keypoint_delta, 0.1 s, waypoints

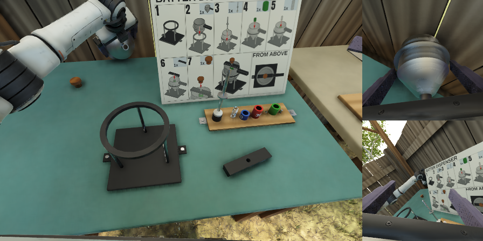R 312 114 265, -84 -2 54, 38 68 62, 128. L -249 342 656, -26 73 63, 76 -25 60, 128. Base. Camera 397, 0 79 61, 100 0 0

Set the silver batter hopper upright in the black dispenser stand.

R500500500500501500501501500 L500501500470510477530490525 B500500500
